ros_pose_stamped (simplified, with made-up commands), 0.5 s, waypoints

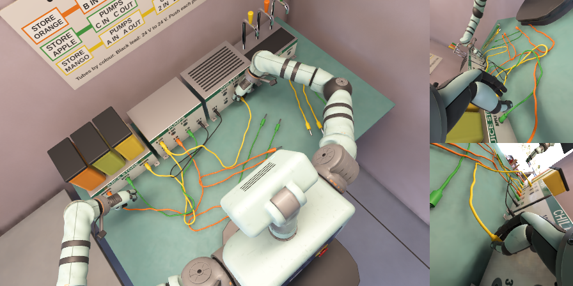R 543 -298 50, 13 0 -99, 8 100 1, 10, tips 14 27 104, 18 49 105, 3 50 105. L 453 302 148, 12 -1 -99, 0 100 -1, 20, tips 12 -23 105, 18 -55 105, 3 -56 105. Base. Camera 47 120 1104, 36 -17 -92, -64 -76 -10
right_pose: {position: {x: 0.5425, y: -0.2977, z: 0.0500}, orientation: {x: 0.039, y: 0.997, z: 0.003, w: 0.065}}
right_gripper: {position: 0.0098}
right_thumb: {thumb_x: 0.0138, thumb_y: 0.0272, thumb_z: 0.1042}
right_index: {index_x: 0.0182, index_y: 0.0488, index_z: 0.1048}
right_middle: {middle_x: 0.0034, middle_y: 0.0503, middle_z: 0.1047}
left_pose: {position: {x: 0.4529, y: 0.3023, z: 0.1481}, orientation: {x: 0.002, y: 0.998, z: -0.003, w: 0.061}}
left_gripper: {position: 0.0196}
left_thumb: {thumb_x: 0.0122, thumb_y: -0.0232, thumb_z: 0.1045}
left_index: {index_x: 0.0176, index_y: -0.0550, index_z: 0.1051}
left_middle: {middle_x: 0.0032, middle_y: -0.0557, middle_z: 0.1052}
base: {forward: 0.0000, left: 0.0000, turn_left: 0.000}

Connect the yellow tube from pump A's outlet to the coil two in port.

right_pose: {position: {x: 0.5456, y: -0.2976, z: 0.0496}, orientation: {x: 0.039, y: 0.997, z: 0.003, w: 0.065}}
right_gripper: {position: 0.0000}
right_thumb: {thumb_x: 0.0130, thumb_y: 0.0292, thumb_z: 0.1040}
right_index: {index_x: 0.0181, index_y: 0.0478, index_z: 0.1042}
right_middle: {middle_x: 0.0035, middle_y: 0.0498, middle_z: 0.1047}
left_pose: {position: {x: 0.4534, y: 0.3022, z: 0.1479}, orientation: {x: 0.002, y: 0.998, z: -0.003, w: 0.061}}
left_gripper: {position: 0.0197}
left_thumb: {thumb_x: 0.0123, thumb_y: -0.0233, thumb_z: 0.1045}
left_index: {index_x: 0.0177, index_y: -0.0549, index_z: 0.1051}
left_middle: {middle_x: 0.0034, middle_y: -0.0559, middle_z: 0.1052}
base: {forward: 0.0001, left: 0.0000, turn_left: 0.000}
